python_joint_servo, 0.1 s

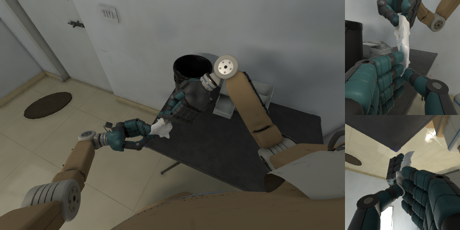R joints 11 26 115 72 -99 -143, 428 -146 996, 7 70 -71, -100 10 0, 0, tips 0 -12 180, 43 9 184, 14 9 184, -14 9 184, -43 9 184. L joints 30 3 34 91 -98 -25, 441 -39 867, -25 -97 1, -97 25 7, 0, tips 0 13 181, 43 -8 184, 14 -8 184, -14 -8 184, -43 -8 184. Torso joints 599. Camera 88 -27 1488, 55 -20 -81, -35 -94 0
right.servo_j([0.191, 0.460, 2.010, 1.265, -1.727, -2.496])
right.gripper.move(0.000)
right.move_thumb(0.000, -0.012, 0.180)
right.move_index(0.043, 0.009, 0.184)
right.move_middle(0.014, 0.009, 0.184)
right.move_ring(-0.014, 0.009, 0.184)
right.move_little(-0.043, 0.009, 0.184)
left.servo_j([0.522, 0.047, 0.588, 1.589, -1.718, -0.432])
left.gripper.move(0.000)
left.move_thumb(0.000, 0.013, 0.181)
left.move_index(0.043, -0.008, 0.184)
left.move_middle(0.014, -0.008, 0.184)
left.move_ring(-0.014, -0.008, 0.184)
left.move_little(-0.043, -0.008, 0.184)
torso.move(0.599)

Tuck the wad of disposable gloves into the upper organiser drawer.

right.servo_j([0.187, 0.484, 2.012, 1.293, -1.710, -2.495])
right.move_thumb(0.000, 0.015, 0.165)
right.move_index(0.043, -0.005, 0.178)
right.move_middle(0.014, -0.005, 0.178)
right.move_ring(-0.014, -0.005, 0.178)
right.move_little(-0.043, -0.005, 0.178)
left.servo_j([0.522, 0.049, 0.585, 1.587, -1.718, -0.435])
left.move_thumb(0.000, -0.016, 0.165)
left.move_index(0.043, 0.004, 0.178)
left.move_middle(0.014, 0.004, 0.178)
left.move_ring(-0.014, 0.004, 0.178)
left.move_little(-0.043, 0.004, 0.178)
